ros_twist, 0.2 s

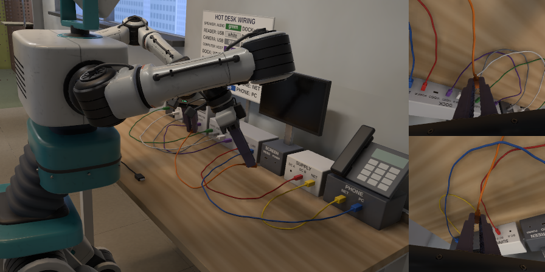R 458 -200 882, 41 -29 -87, 58 82 0, 11. L 468 134 868, 37 34 -86, -68 73 0, 11. Base. Camera -158 -924 1284, 51 79 -34, 85 -52 6

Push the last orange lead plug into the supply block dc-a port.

right_twist: {linear: {x: -0.001, y: -0.002, z: 0.000}, angular: {x: 0.00, y: 0.00, z: 0.00}}
right_gripper: {position: 0.000}
left_twist: {linear: {x: 0.000, y: 0.000, z: 0.000}, angular: {x: 0.00, y: 0.00, z: 0.00}}
left_gripper: {position: 0.000}
cmd_vel: {linear: {x: 0.028, y: -0.004}, angular: {z: -0.37}}
